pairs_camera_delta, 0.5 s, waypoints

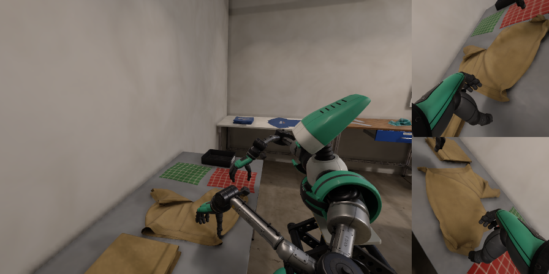R 197 237 1139, 2 96 28, -100 4 -8, 71, tips 15 4 124, 21 89 126, 4 90 126, -13 89 122, -27 88 109. L 25 350 802, 1 96 28, 55 23 -80, 71, tips 15 -4 125, 21 -89 126, 4 -90 125, -12 -90 121, -28 -91 108. Base. Camera 681, -1 -96 -29

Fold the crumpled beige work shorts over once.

R: position x=-38 y=-54 z=-9 rotation rx=+0.0 ry=-3.4 rz=-1.0 grip=+1 thumb thumb_x=+1 thumb_y=-1 thumb_z=+0 index index_x=+0 index_y=+1 index_z=-1 middle middle_x=+0 middle_y=+0 middle_z=-1 ring ring_x=+0 ring_y=+0 ring_z=+0 little little_x=-1 little_y=+3 little_z=-1 | L: position x=-22 y=-53 z=-14 rotation rx=-0.5 ry=-8.8 rz=-2.5 grip=+1 thumb thumb_x=+0 thumb_y=+0 thumb_z=+0 middle middle_x=+1 middle_y=+0 middle_z=+0 ring ring_x=+0 ring_y=+0 ring_z=+0 little little_x=+0 little_y=+0 little_z=+0 | base forward=+0 left=+0 turn_left=+0.0
